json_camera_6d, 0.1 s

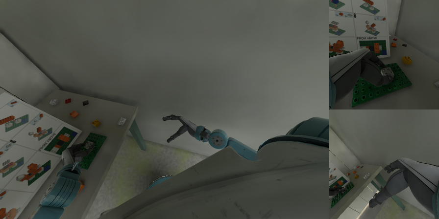R 12 93 526, -93 33 17, -16 -77 61, 96, tips 15 -12 123, 21 106 124, 4 106 125. L -370 176 530, 18 -18 97, 97 22 -14, 14, tips 17 -26 124, 15 -66 125, 7 -45 63. Base. Camera 558, 0 -58 -81
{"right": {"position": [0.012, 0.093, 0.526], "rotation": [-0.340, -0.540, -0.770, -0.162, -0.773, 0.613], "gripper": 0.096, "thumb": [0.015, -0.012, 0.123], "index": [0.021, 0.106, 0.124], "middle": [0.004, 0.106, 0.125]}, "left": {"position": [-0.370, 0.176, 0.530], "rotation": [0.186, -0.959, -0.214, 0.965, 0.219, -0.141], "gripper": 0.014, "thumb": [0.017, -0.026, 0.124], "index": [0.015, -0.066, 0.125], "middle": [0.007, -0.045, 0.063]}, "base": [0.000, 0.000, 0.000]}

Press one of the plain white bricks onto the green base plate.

{"right": {"position": [0.012, 0.093, 0.526], "rotation": [-0.340, -0.540, -0.770, -0.163, -0.773, 0.613], "gripper": 0.096, "thumb": [0.015, -0.012, 0.123], "index": [0.021, 0.106, 0.124], "middle": [0.004, 0.106, 0.125]}, "left": {"position": [-0.369, 0.178, 0.531], "rotation": [0.185, -0.960, -0.209, 0.966, 0.217, -0.144], "gripper": 0.000, "thumb": [0.017, -0.049, 0.117], "index": [0.019, -0.042, 0.117], "middle": [0.007, -0.045, 0.063]}, "base": [0.000, 0.000, 0.000]}
